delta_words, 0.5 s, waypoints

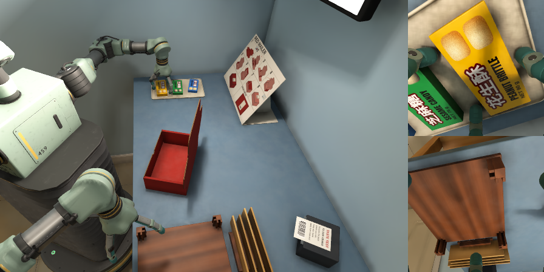R -162 715 276, 20 98 1, 50 -11 86, 142, tips 0 -82 147, 71 41 147, -70 41 147. L -176 851 1137, 0 100 0, -98 0 -19, 95, tips 0 56 147, 48 -28 146, -47 -28 147. Base. Camera 870, 4 74 67, 100 -5 0

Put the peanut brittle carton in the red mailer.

R right 0 tipaway 0t500500500i499500500m501500500 L right 0 tipaway 0 close 14t500493500i493504500m507504500 B500500500
